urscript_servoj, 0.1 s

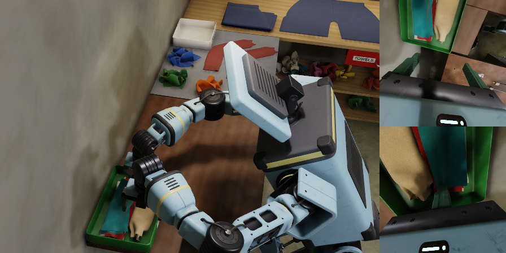R joints 119 -9 -94 47 -97 79 -33, 631 72 45, 18 3 -98, 98 0 18, 0. L joints 148 55 -106 101 -78 88 -46, 533 316 196, 12 -2 -99, -99 -1 -12, 106. Torso joints 353. Base. Camera 231 1203 1387, 13 -73 -67, -98 -20 3
servoj([2.0756, -0.1559, -1.6405, 0.8199, -1.6845, 1.3799, -0.5836]) # right
rq_move(255) # right
servoj([2.5816, 0.9686, -1.8457, 1.7561, -1.3599, 1.5382, -0.8051]) # left
rq_move(10) # left
set_torso([0.353])
set_base([0.000, 0.000, 0.0000])

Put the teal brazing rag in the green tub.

servoj([2.0695, -0.1468, -1.6453, 0.8462, -1.6902, 1.3749, -0.5654]) # right
servoj([2.6290, 1.0025, -1.8604, 1.7969, -1.3240, 1.5712, -0.7983]) # left
rq_move(1) # left
